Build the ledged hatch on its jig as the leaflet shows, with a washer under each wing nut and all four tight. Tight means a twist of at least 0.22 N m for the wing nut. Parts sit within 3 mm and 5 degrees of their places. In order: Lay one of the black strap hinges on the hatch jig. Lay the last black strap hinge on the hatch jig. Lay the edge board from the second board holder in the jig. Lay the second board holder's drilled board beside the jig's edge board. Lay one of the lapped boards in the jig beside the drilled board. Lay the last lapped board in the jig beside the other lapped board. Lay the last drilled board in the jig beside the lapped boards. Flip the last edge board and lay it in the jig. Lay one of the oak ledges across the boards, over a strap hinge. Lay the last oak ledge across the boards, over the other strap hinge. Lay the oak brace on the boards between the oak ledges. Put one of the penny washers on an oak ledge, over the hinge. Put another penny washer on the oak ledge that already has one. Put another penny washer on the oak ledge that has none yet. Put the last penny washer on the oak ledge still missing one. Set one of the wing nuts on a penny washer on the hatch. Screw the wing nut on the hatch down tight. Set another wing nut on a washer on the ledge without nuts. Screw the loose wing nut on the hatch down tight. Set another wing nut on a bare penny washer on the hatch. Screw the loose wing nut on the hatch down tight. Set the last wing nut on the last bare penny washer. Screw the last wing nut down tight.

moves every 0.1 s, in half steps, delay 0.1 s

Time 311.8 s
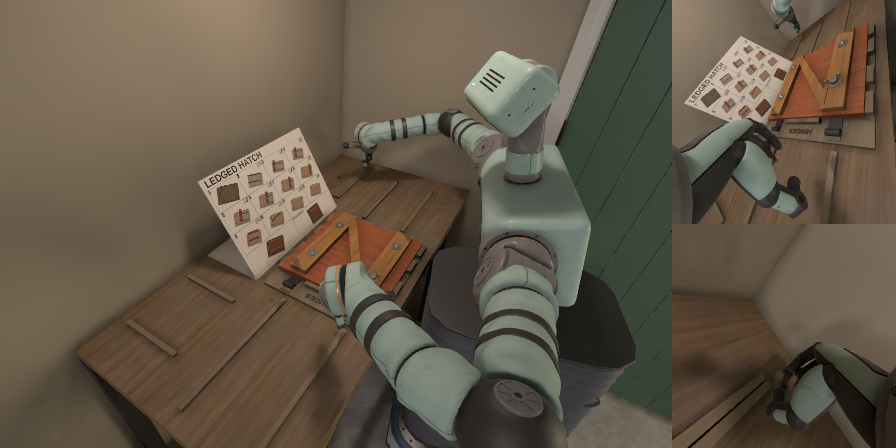C537 R534669568500600501529499596005t514526590i515549592m506538553e601610536 L502648367500600500538500407027t513488591i513433591m506463562e542585282

R474490422498464500500
R474490422498464500500
R472490424500462500500
R472490424500462500500
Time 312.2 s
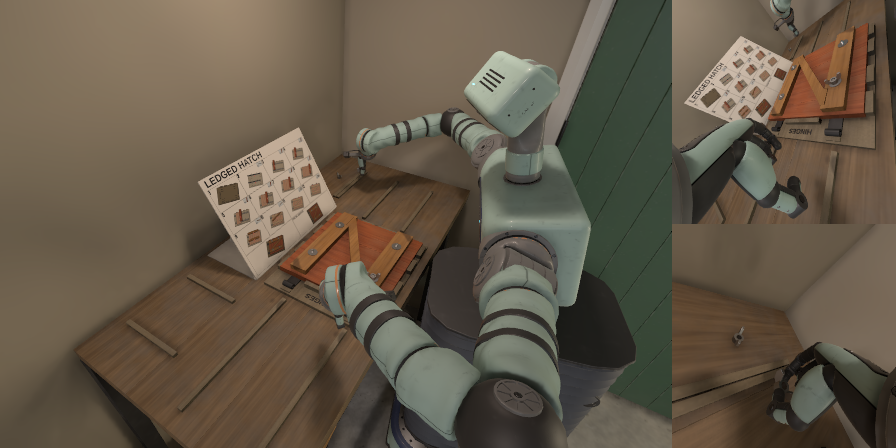C537 R527667549500600501497499600005t514526590i515549592m506538553e602609536 L502648367500600500538500407027t513488591i513433591m506463562e542585282

R472492424498464500500
R474492424498464500500
R474490426498464502500
R474490424498464502500
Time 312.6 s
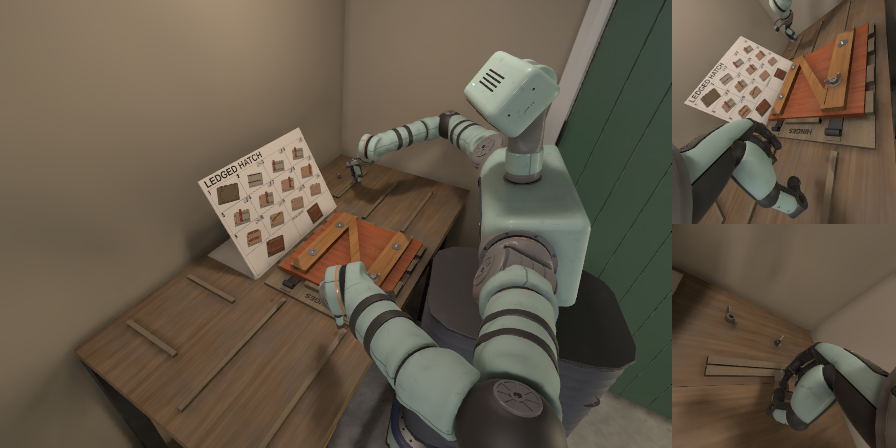C537 R521665532500600501469499595005t514526590i515549592m506538553e599611536 L502648367500600500538500407027t513488591i513433591m506463562e542585282

R474492424500464500500
R474492424500464500500
R474490424498464500500
R474490426498464500500
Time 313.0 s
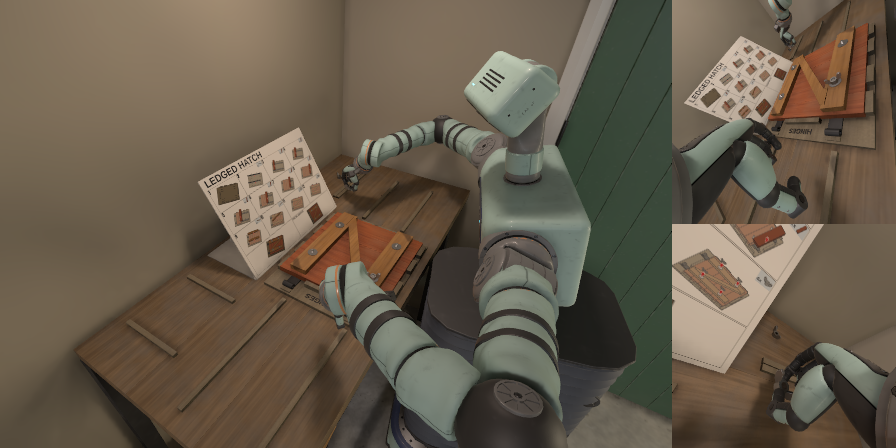C537 R515664515500600501444499583005t514526590i515549592m506538553e594615534 L502648367500600500538500407027t513488591i513433591m506463562e542585282

R474492426498464500500
R474490426500464502500
R474490424500464502500
R474490424498464500500
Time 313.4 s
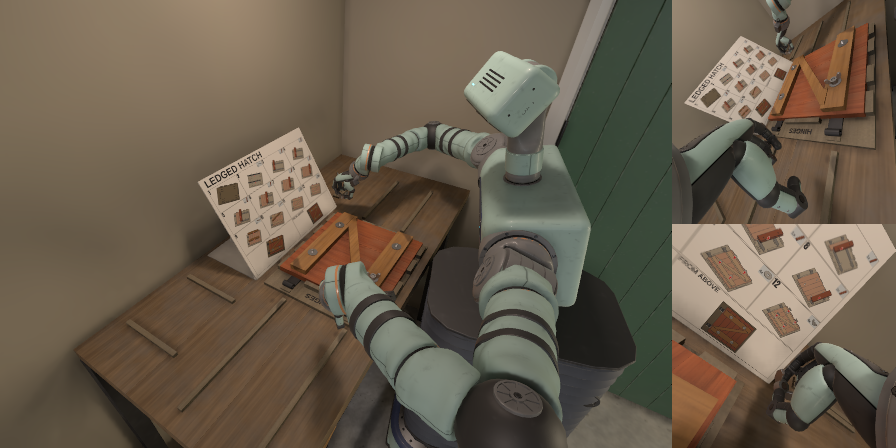C537 R509663498499600501423499564005t514526590i515549592m506538553e586619532 L502648367500600500538500407027t513488591i513433591m506463562e542585282

R476492424498464500500
R476492426500464500500
R474490426500464500500
R474490426498464502500
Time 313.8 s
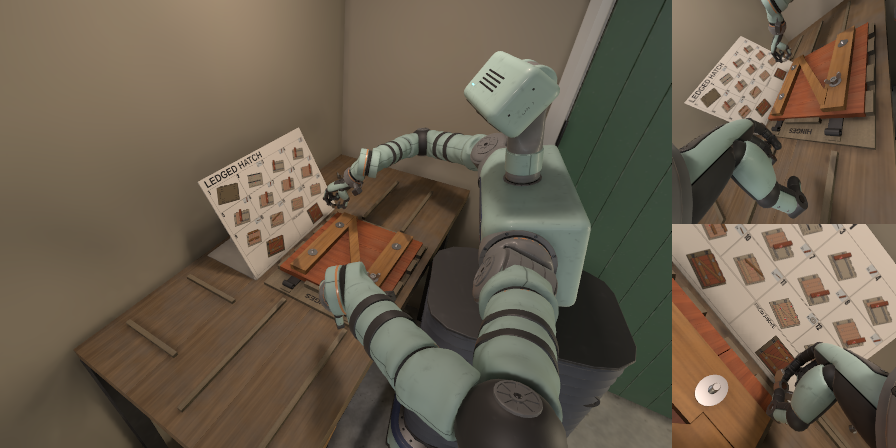C537 R502661482500600501409500540005t514526590i515549592m506538553e577623527 L502648367500600500538500407027t513488591i513433591m506463562e542585282

R476490426498464502500
R476490426500464500500
R474490424500464500500
R474490424498464502500
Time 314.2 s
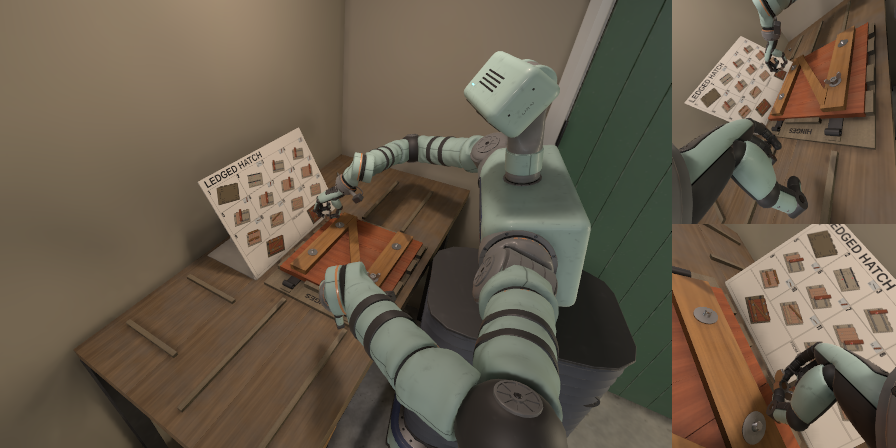C537 R496660465500600501401500513005t514526590i515549592m506538553e567626520 L502648367500600500538500407027t513488591i513433591m506463562e542585282

R476490426498464502500
R475490428498466500500
R475490428498466500500
R477494430500466502500
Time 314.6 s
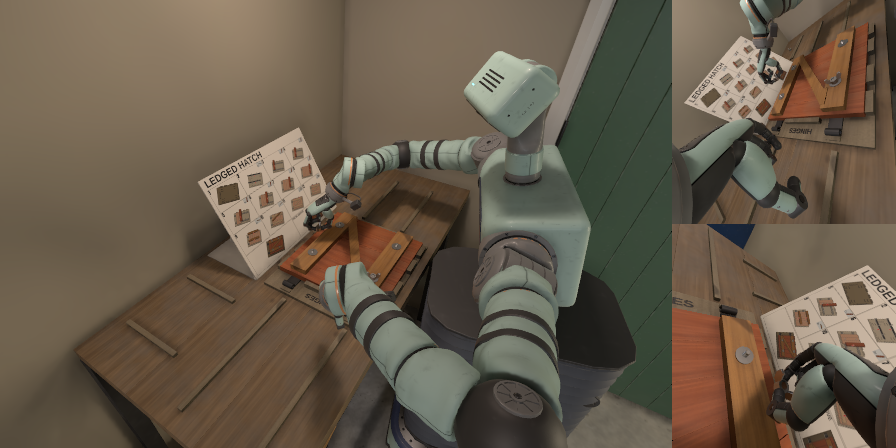C537 R490658448501600500401501486005t514526590i515549592m506538553e558627512 L502648367500600500538500407027t513488591i513433591m506463562e542585282

R485508449500474502500
R492518473498486502500
R497514490
hold
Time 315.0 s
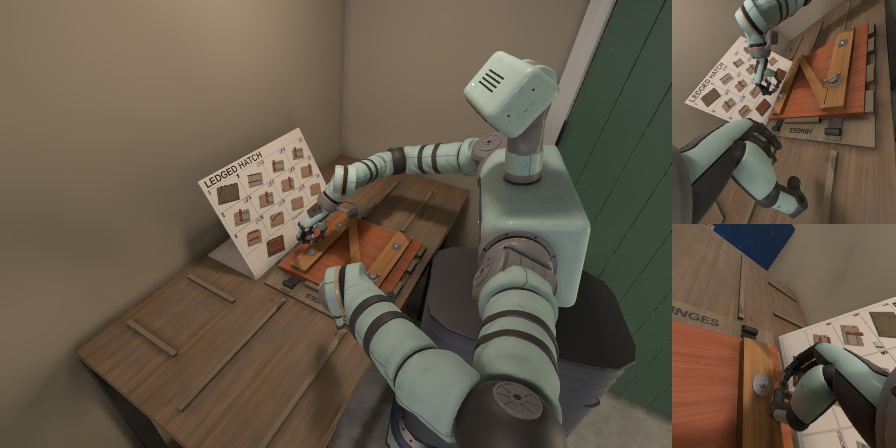C537 R487660438500600500404500470005t514526590i515549592m506538553e552629505 L502648367500600500538500407027t513488591i513433591m506463562e542585282

hold
hold
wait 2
R503498504
hold
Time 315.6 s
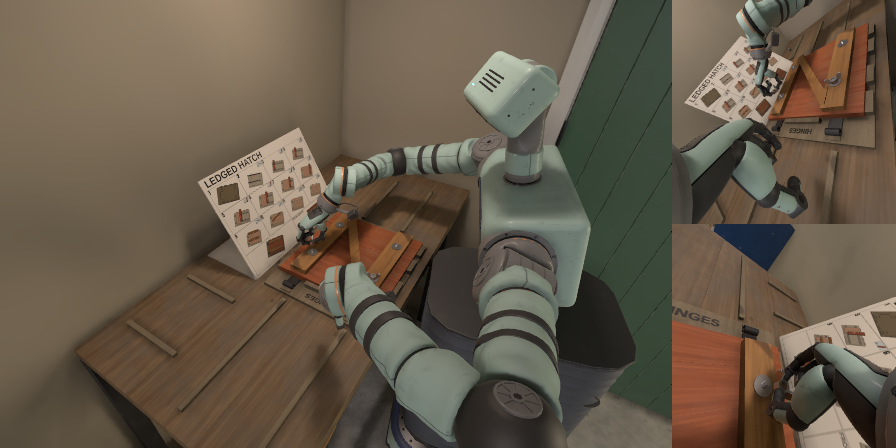C537 R486661438500600500405500470005t514526590i515549592m506538553e553630504 L502648367500600500538500407027t513488591i513433591m506463562e542585282

hold
hold
R504502488502498502500
R503506478503498506500
R502506484
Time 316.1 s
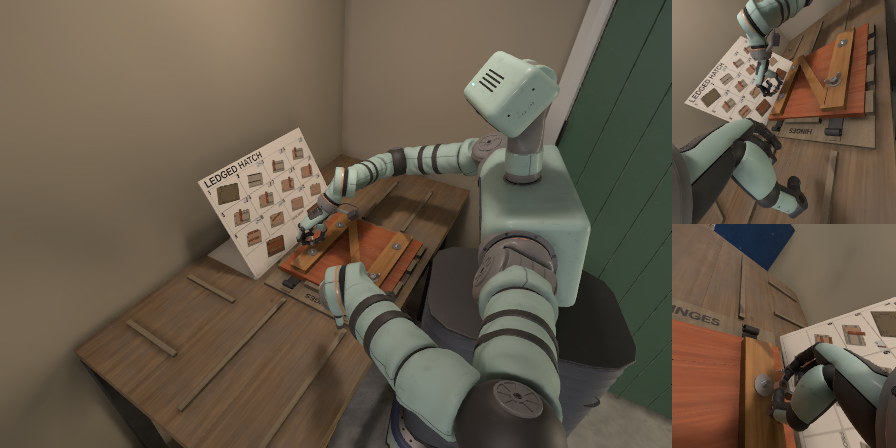C537 R487662438499600500405499470005t514526590i515549592m506538553e552631504 L502648367500600500538500407027t513488591i513433591m506463562e542585282

R503506496
R502504502
R501502504
R502502500
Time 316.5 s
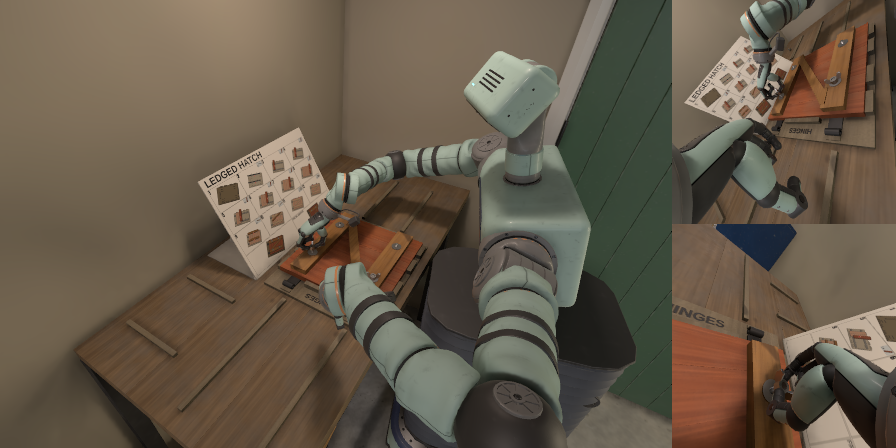C537 R486664435497600501405497470005t514526590i515549592m506538553e552632503 L502648367500600500538500407027t513488591i513433591m506463562e542585282

R502500498
R504498499
hold
R504498503
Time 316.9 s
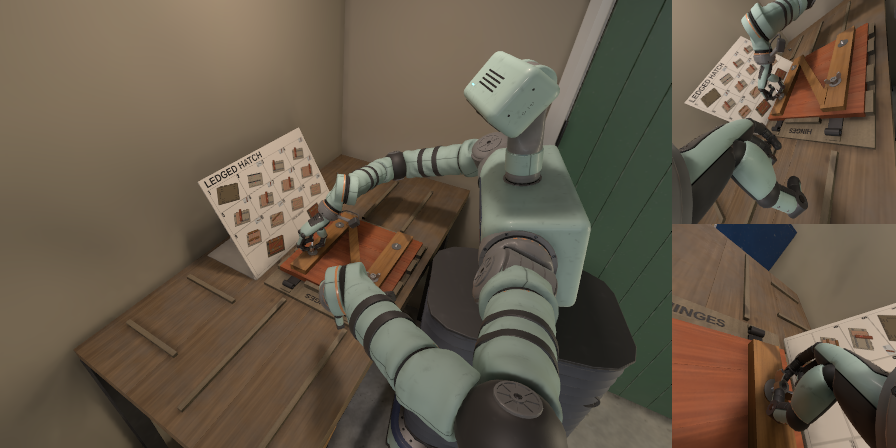C537 R486664435497600501405497470005t514526590i515549592m506538553e552633502 L502648367500600500538500407027t513488591i513433591m506463562e542585282

R503498504
R502500502
R502500500500504500500
R502498500500516500500
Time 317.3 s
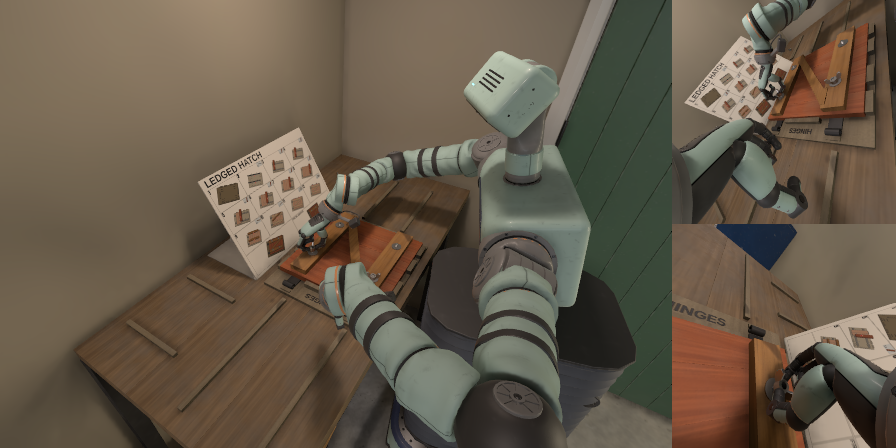C537 R487665435497600501405497470005t514526590i515549592m506538553e553633502 L502648367500600500538500407027t513488591i513433591m506463562e542585282

R502498502500528502500
R502498502500536502500
R502498502500536500500
R502498502500536500500
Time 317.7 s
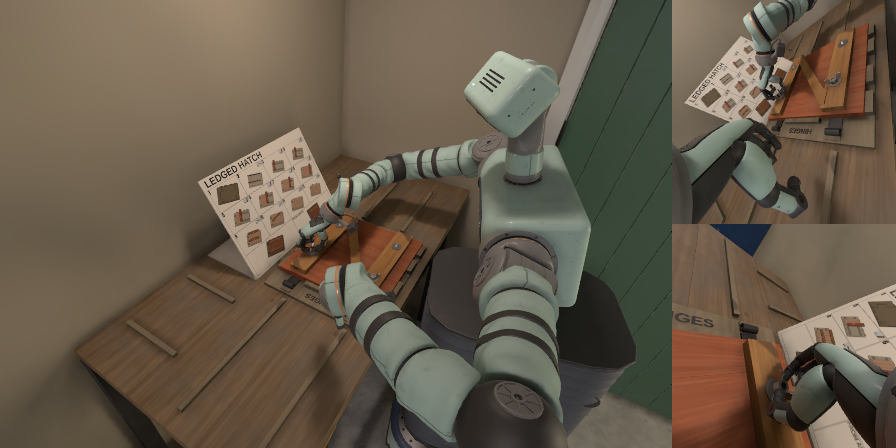C537 R487665435497600501401497488005t514526590i516549592m506538553e551634500 L502648367500600500538500407027t513488591i513433591m506463562e542585282

R502498502500534500500t502505498i501495497
R502496502500520500500t500502499i500498499
Rt500499500i500501500
Ri500502500
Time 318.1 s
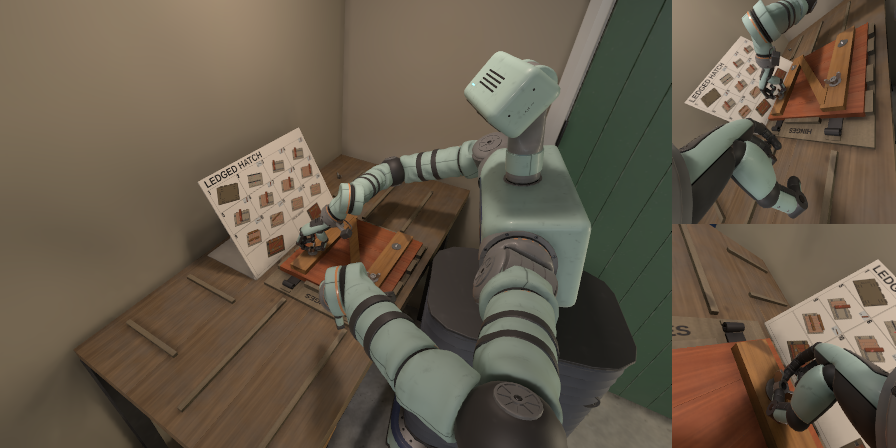C537 R487665435497600502401497510005t514526590i516549592m506538553e549634496 L502648367500600500538500407027t513488591i513433591m506463562e542585282

R502496500500500500500t500498500i500502500
R502498500t500497500i500503500
Rt499495501i499506500m500500501
Rt500496500m500499505
Rt500499500m500498506
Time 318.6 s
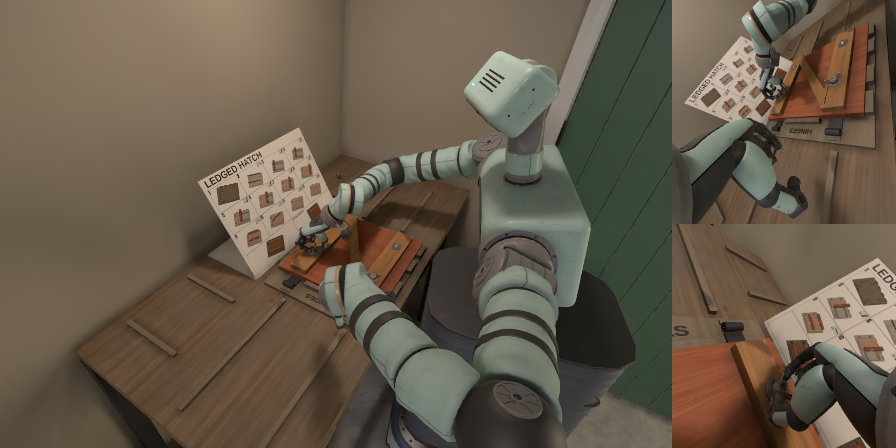C537 R486665435497600502401497511011t514522591i515553592m506538553e549634496 L502648367500600500538500407027t513488591i513433591m506463562e542585282

Rt501502500m500499506
Rt500500499i499503500m500500505
R502494502t500499500
R502492500m500500503
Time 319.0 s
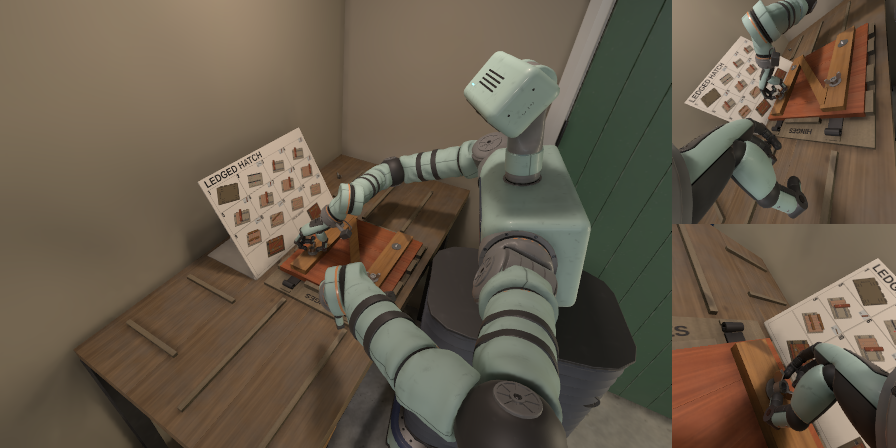C537 R486665435497600502401497511013t514521591i514557592m506536560e549634496 L502648367500600500538500407027t513488591i513433591m506463562e542585282

R504492501t500496500i500504499
R504492501t500498500i500502500
R502490502t499495500i499505500
R502490502t500498500i500502500
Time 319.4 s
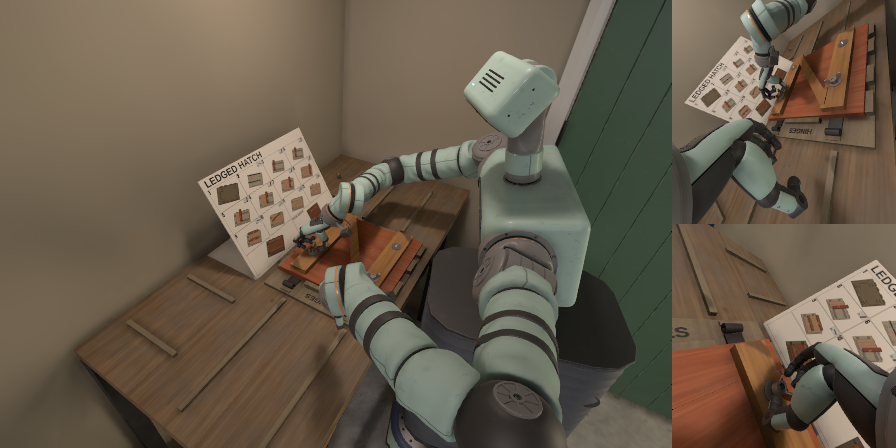C537 R487664435497600502401497511018t514518591i514561591m506536562e549634496 L502648367500600500538500407027t513488591i513433591m506463562e542585282

R502492500t498494500i499506500
R502492500t500498500i500502500
R502492500t499494501i499506501
R504492503t500497500i500503500
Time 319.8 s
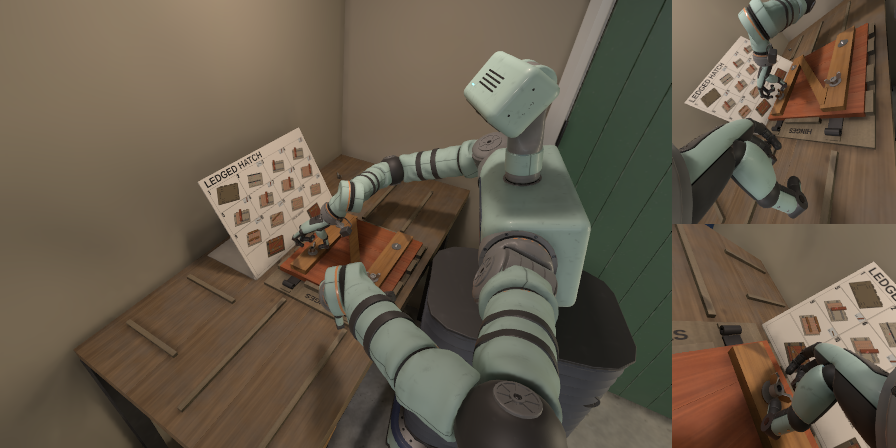C537 R486663435497600502401497511025t513513591i513566592m506536563e548633496 L502648367500600500538500407027t513488591i513433591m506463562e542585282

R504492503t500493503i500507503
R502492500t500498500i500501499
R504494499t500495505i500505505e496492501
R508496499t500497503i500503503
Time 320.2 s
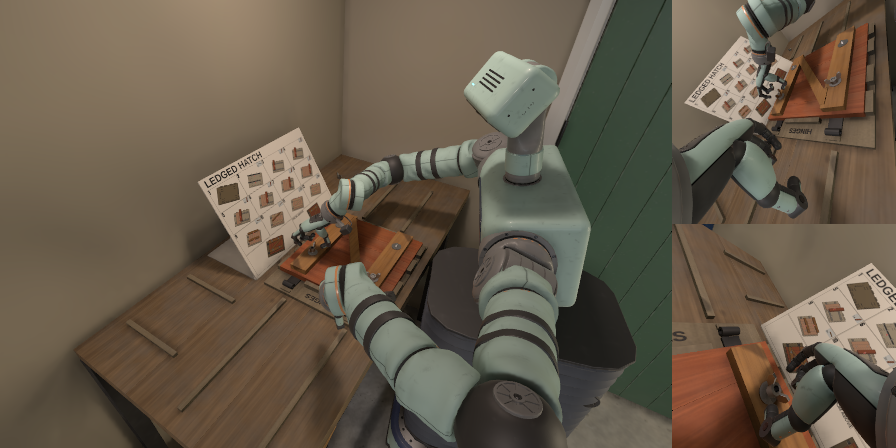C537 R487662435497600502401497511032t513509592i513571594m506536563e548633496 L502648367500600500538500407027t513488591i513433591m506463562e542585282

R514496500498500498500t500493508i500507508
R518496498t500496504i500503503
R520496499t500495506i500506507
R520496499498500498500i500502502
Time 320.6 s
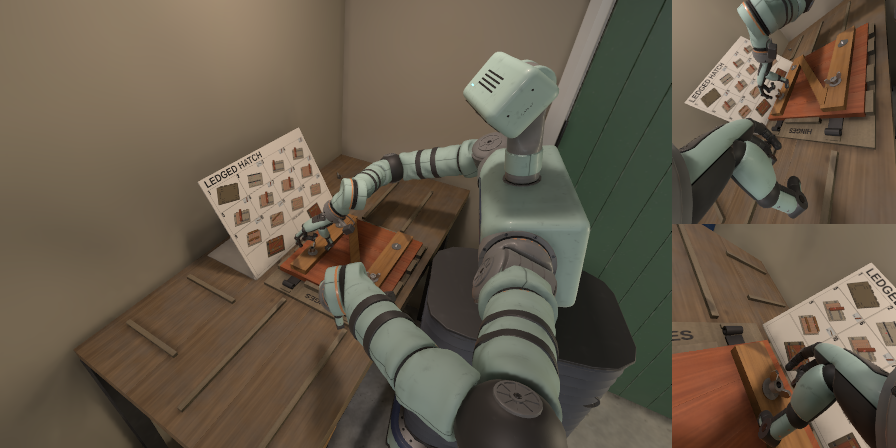C537 R488662435498600501401498511041t513503598i513577599m506536563e548632497 L502648367500600500538500407027t513488591i513433591m506463562e542585282

R521496497t500494504i500505504
R518498498t501496503i500503502
R514498500
R510498499498500498500t500499501
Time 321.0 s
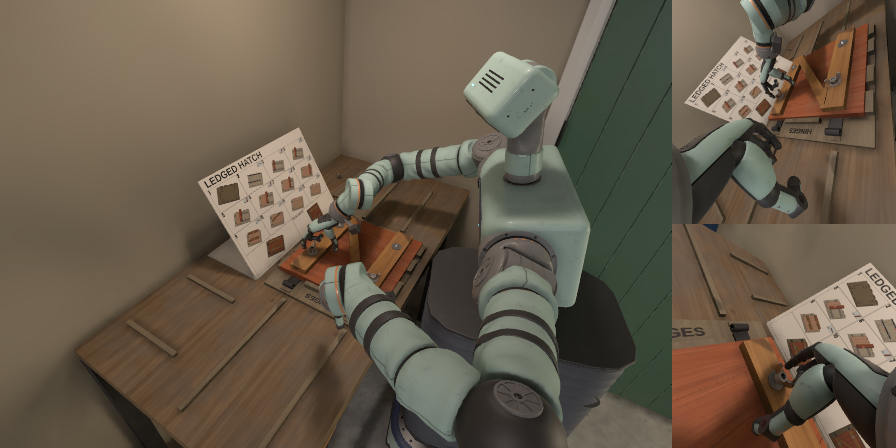C537 R493662434499600500401499511051t513496604i513583605m506536563e549632498 L502648367500600500538500407027t513488591i513433591m506463562e542585282

hold
R504496501t499500500
hold
hold
R507498511500496500500
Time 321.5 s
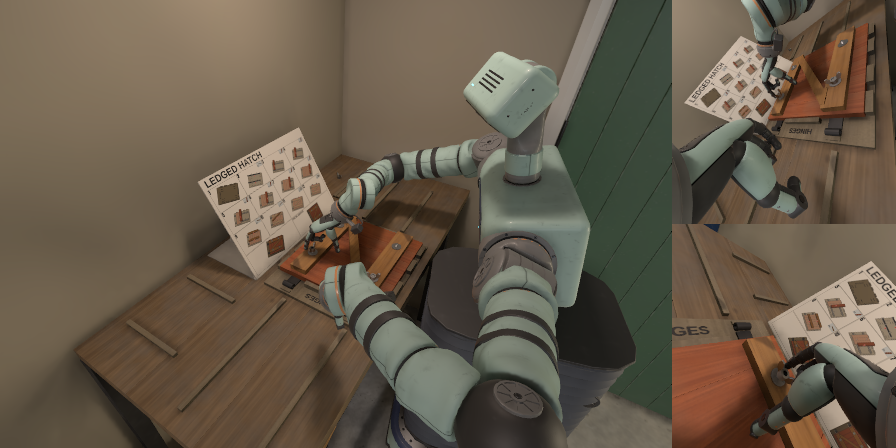C537 R494662434500600500401500511052t513495605i513583605m506536563e549632498 L502648367500600500538500407027t513488591i513433591m506463562e542585282

R513498522500492500500
R521496525500490500500
R527496522500488500500
R533498508500484500500
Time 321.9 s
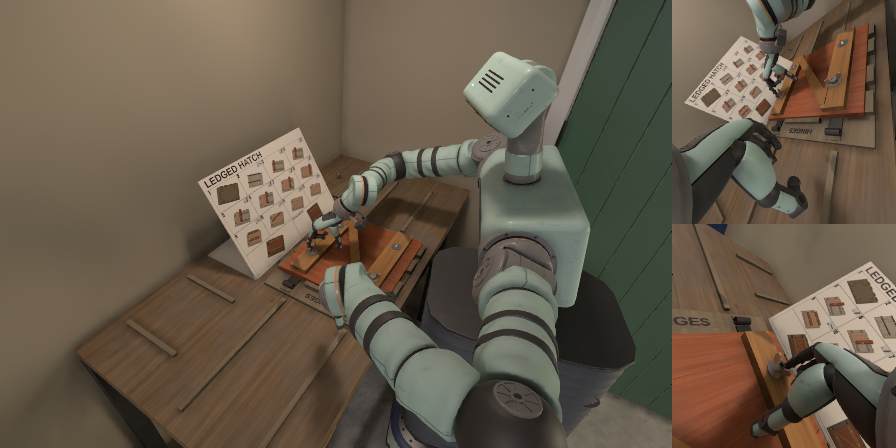C537 R496662438500600500400500506052t513495605i513583605m506536563e552633502 L502648367500600500538500407027t513488591i513433591m506463562e542585282

R535498493500484500500
R525498477500484500500
R510498467500484500500i501496502
R490498468500482500500i502496502
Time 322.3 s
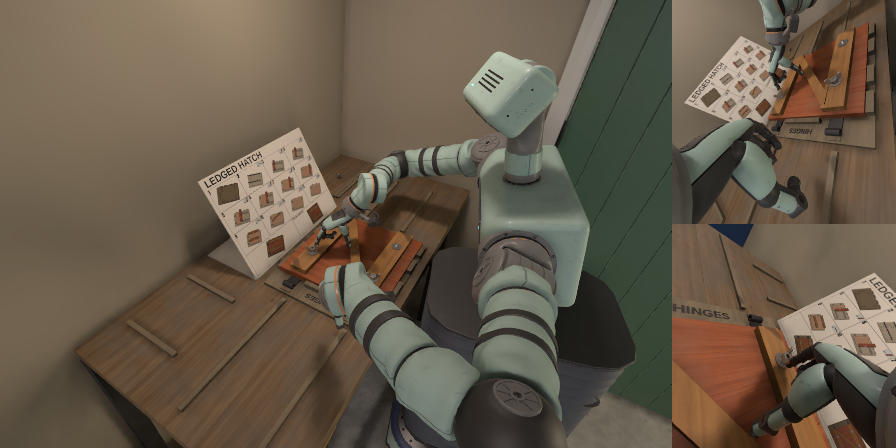C537 R502662437500600500400500494053t513495605i511586604m506536563e555634505 L502648367500600500538500407027t513488591i513433591m506463562e542585282

R471498478500482500500i503498501
R462498499500484500500
R461496521500484500500i502503499
R474496541500484500500i501506499
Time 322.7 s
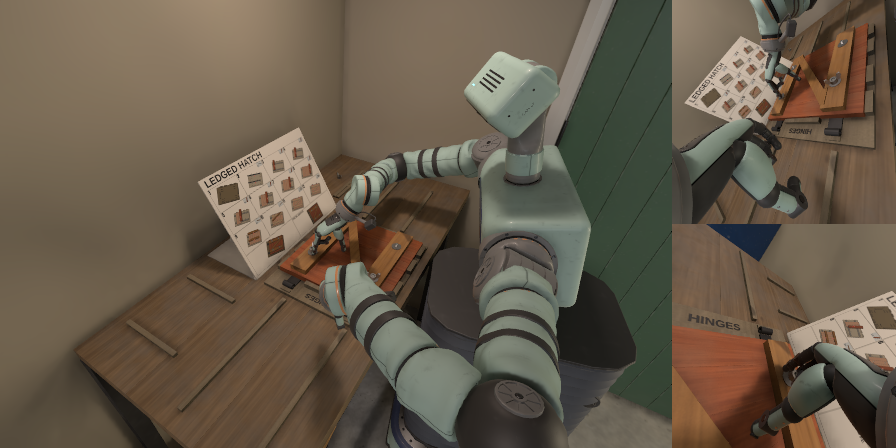C537 R498662432500600500401500483049t512495605i513578607m506536563e553634502 L502648367500600500538500407027t513488591i513433591m506463562e542585282

R493498550500484500500i500507499
R514498546500484502500i499506498
R529498536498484502500i499503499
R538498519500486500500i498501499
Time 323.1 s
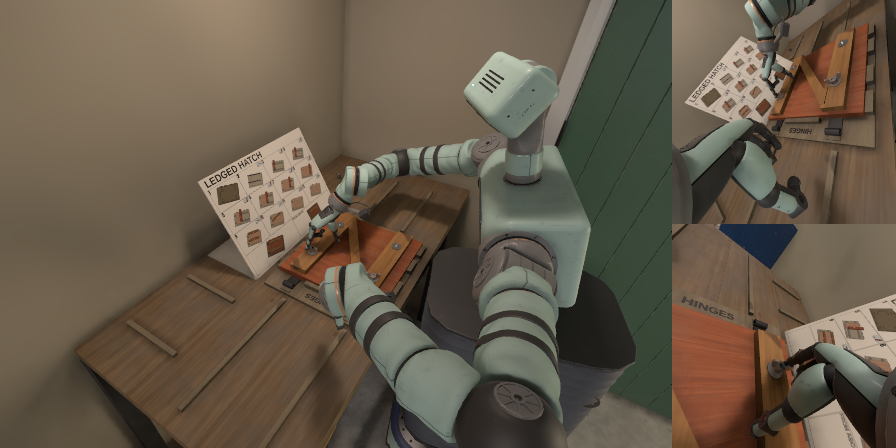C537 R495662441500600500405500468053t512495605i516585605m506536563e558633509 L502648367500600500538500407027t513488591i513433591m506463562e542585282

R540500499500486498500i497497500
R531500480500484498500i497493501
R515500466500482498500i500494501
R491498464500482498500i501497500
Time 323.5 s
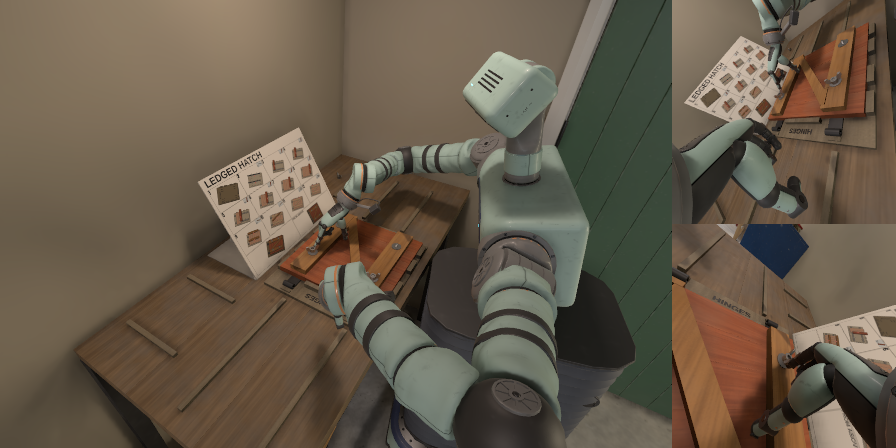C537 R501662441499600500409500458053t512495605i511585605m506536563e561633512 L502648367500600500538500407027t513488591i513433591m506463562e542585282

R471498474500484500500i502501499
R460498497500484500500i502505497
R459498517498482500500i502510496
R471498534498484502500i501514495
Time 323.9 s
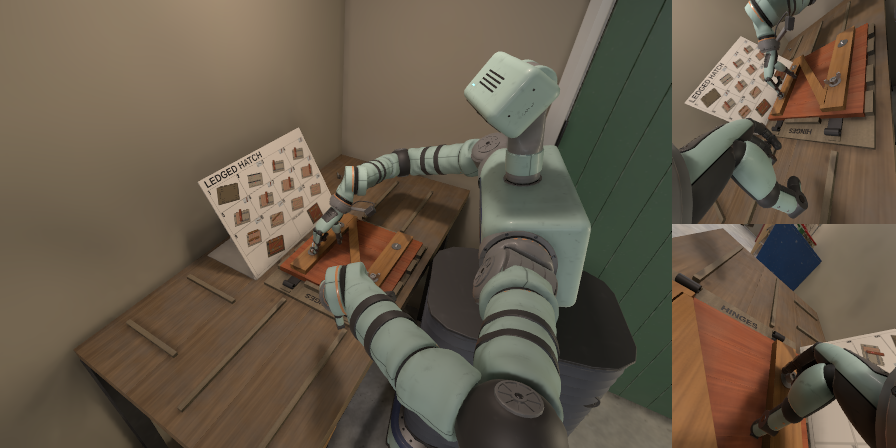C537 R497662436500600501415500448048t512495605i512575607m506536563e557633508 L502648367500600500538500407027t513488591i513433591m506463562e542585282

R488498547500486502500i499513496
R508498547502484500500
R525498538500484500500i498503499
R536498519500486500500i498498501
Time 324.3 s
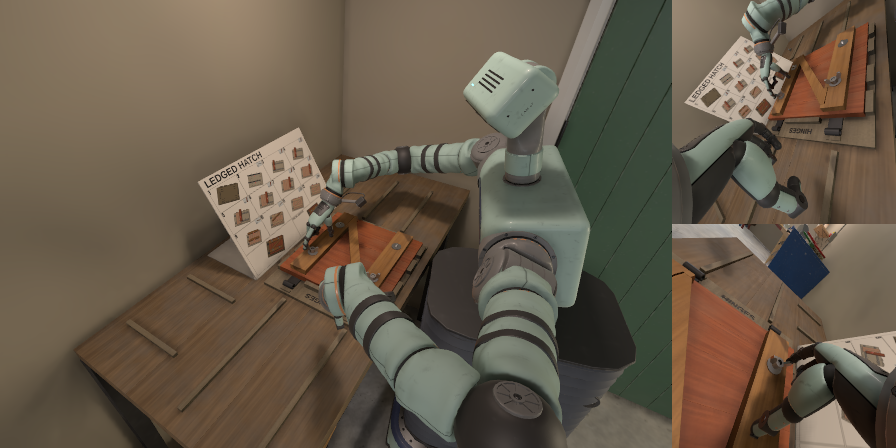C537 R492662444500600500424500435056t512495605i514591602m506536563e560632512 L502648367500600500538500407027t513488591i513433591m506463562e542585282

R538498499500484500500i499494503
R529496478500484500500i500492504
R513498463500482500500i503491504
R496502457500480498500i505493503
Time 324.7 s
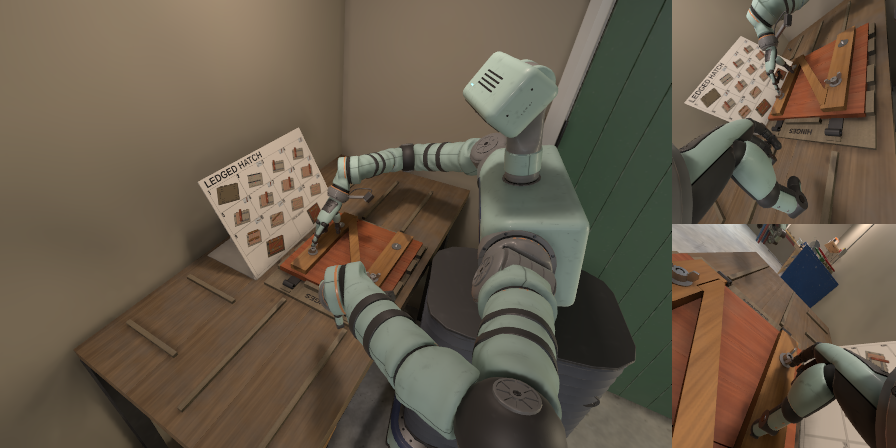C537 R498662446499600500431499428055t512495605i508589603m506536563e563632515 L502648367500600500538500407027t513488591i513433591m506463562e542585282

R474498466500480498500i505499501
R459498486500482498500i504502500
R457498508500484500500i502506499
R466498530500484502500i500507499
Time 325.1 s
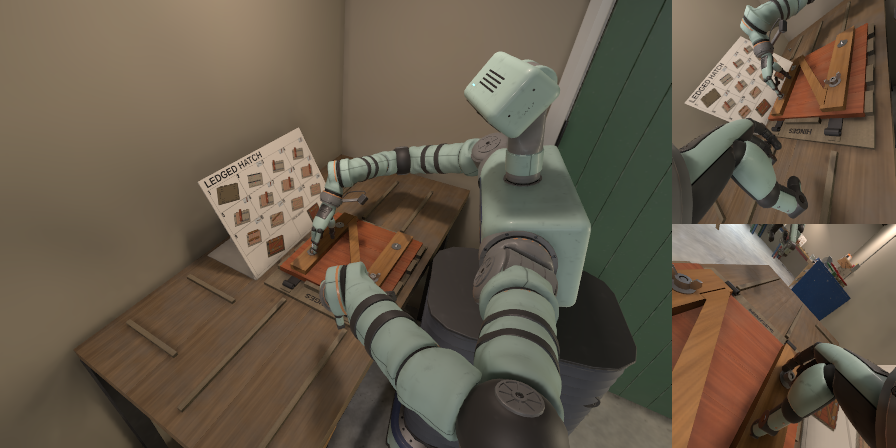C537 R493662439501600500442500419049t512495605i515578607m506536563e557632509 L502648367500600500538500407027t513488591i513433591m506463562e542585282

R480498544500484502500i500506499
R502498545500484500500i499504499
R521498539500484500500i498499500
R533500523502486500500i498496501
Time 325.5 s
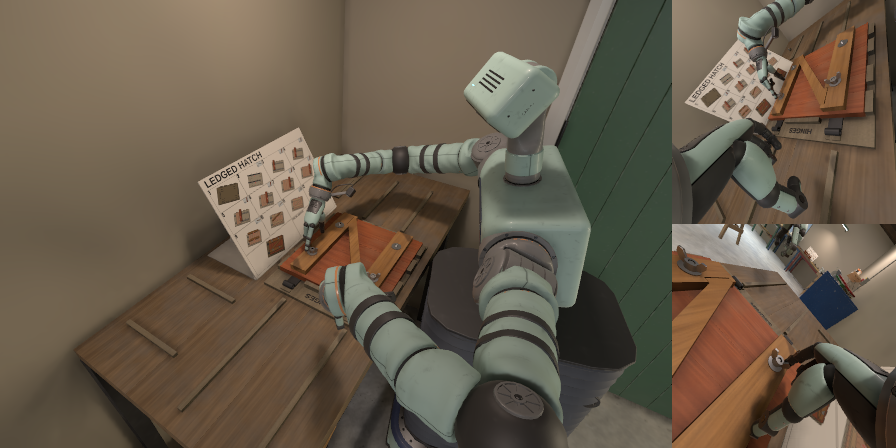C537 R488662445500600500452500412054t512495605i516588605m506536563e557631509 L502648367500600500538500407027t513488591i513433591m506463562e542585282

R538500503502486500500i497492502
R533500480500482500500i500493502
R517498466500482498500i501494501e485510478
R493496461500482498500
